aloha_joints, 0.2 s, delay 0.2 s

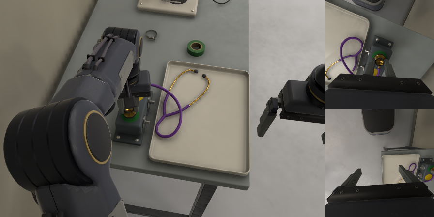R joints -38 30 -5 78 -14 84 36, 445 -21 1063, 0 0 -100, 0 100 0, 110. L joints 10 42 2 70 -23 67 13, 572 326 891, 0 0 -100, -22 97 0, 26. Torso joints 461. Camera 147 204 1533, 56 4 -83, 12 -99 3
[0.171, 0.725, 0.026, 1.216, -0.398, 1.171, 0.224, 0.23, -0.662, 0.521, -0.089, 1.364, -0.249, 1.458, 0.633, 1.00, 0.461]

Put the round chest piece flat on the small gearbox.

[0.183, 0.734, 0.025, 1.225, -0.397, 1.145, 0.219, 0.00, -0.662, 0.521, -0.089, 1.364, -0.249, 1.458, 0.633, 1.00, 0.461]
